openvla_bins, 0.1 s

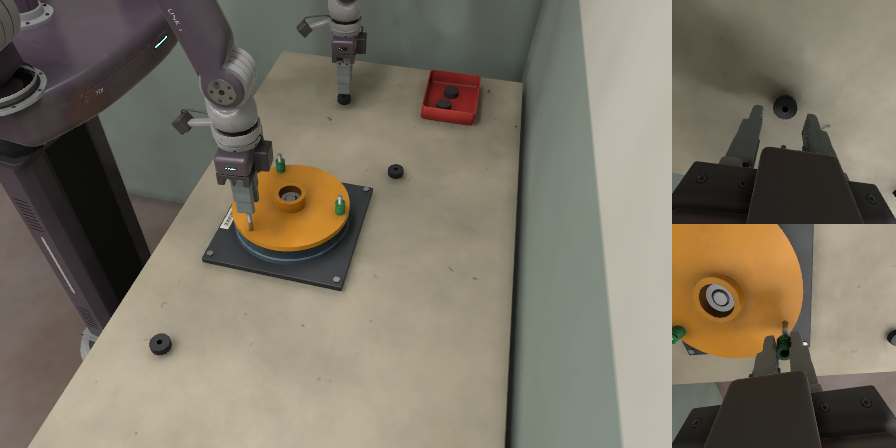R -142 -38 879, -1 69 73, -14 72 -68, 17. L 20 -324 1245, 0 69 73, -10 72 -68, 47. Base. Camera 737, 0 -69 -73

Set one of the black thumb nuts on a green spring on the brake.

128 128 128 128 128 128 0 128 128 128 128 128 128 126 128 128 128
